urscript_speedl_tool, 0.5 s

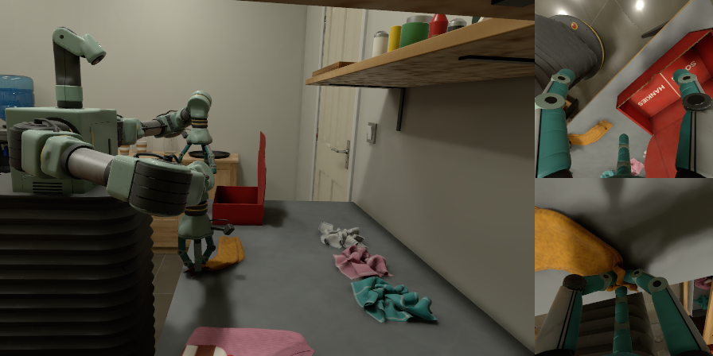R -171 427 888, 0 100 0, -67 0 -74, 6, tips 0 -16 143, 9 1 147, -8 0 146. L -247 244 1357, 0 100 0, 18 0 98, 142, tips 0 82 147, 71 -41 147, -71 -41 147. Base. Camera 443, 1 20 98, 100 -4 0

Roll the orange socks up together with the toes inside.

speedl(in_tool([-0.001, -0.012, -0.043, -0.22, 0.00, 0.02]), a=5) # right
rq_move(223) # right
set_thumb([0.000, 0.000, 0.000]) # right
set_index([0.000, 0.000, 0.000]) # right
set_middle([0.000, 0.000, 0.000]) # right
speedl(in_tool([0.000, 0.000, 0.000, 0.00, 0.00, 0.00]), a=5) # left
rq_move(0) # left
set_thumb([0.000, 0.000, 0.000]) # left
set_index([0.000, 0.000, 0.000]) # left
set_middle([0.000, 0.000, 0.000]) # left
set_base([0.000, 0.000, 0.000])
